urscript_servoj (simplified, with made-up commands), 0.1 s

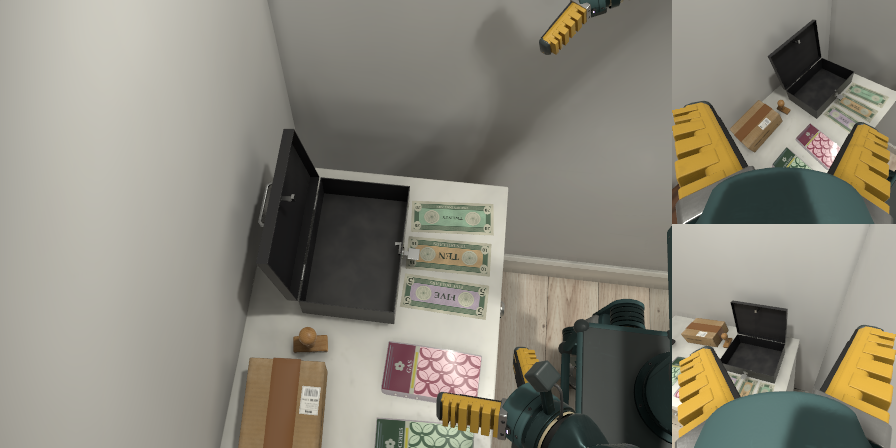R joints 21 -11 -9 133 99 37 33, 473 -338 471, 93 27 -26, 31 -94 13, 87. L joints 10 -2 -2 131 80 30 32, 502 193 433, 70 -55 -45, -71 -62 -35, 87. Torso joints 155. Camera 577 429 1365, 12 -40 -91, -99 -15 -7
right: servoj([0.3738, -0.1844, -0.1648, 2.3266, 1.7197, 0.6521, 0.5736])
right: rq_move(1)
left: servoj([0.1677, -0.0290, -0.0347, 2.2834, 1.4038, 0.5296, 0.5583])
left: rq_move(1)
set_torso([0.155])

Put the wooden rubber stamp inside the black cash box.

right: rq_move(115)
